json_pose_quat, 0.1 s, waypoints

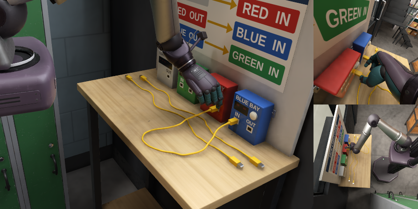R 621 19 957, 39 4 -92, 20 -98 4, 19, tips 15 23 124, 15 71 125, 6 43 73, -10 40 64, -22 40 56. Base. Camera 90 -689 1413, 38 79 -48, 91 -41 5
{"arm": {"position": [0.621, 0.019, 0.957], "rotation": [0.001, -0.974, -0.102, -0.201], "gripper": 0.019, "thumb": [0.015, 0.023, 0.124], "index": [0.015, 0.071, 0.125], "middle": [0.006, 0.043, 0.073], "ring": [-0.010, 0.040, 0.064], "little": [-0.022, 0.040, 0.056]}, "base": [0.000, 0.000, 0.000]}

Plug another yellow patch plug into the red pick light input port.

{"arm": {"position": [0.607, -0.013, 0.972], "rotation": [-0.058, -0.963, -0.231, -0.124], "gripper": 0.018, "thumb": [0.015, 0.024, 0.125], "index": [0.016, 0.071, 0.125], "middle": [0.006, 0.043, 0.075], "ring": [-0.010, 0.040, 0.066], "little": [-0.022, 0.040, 0.058]}}
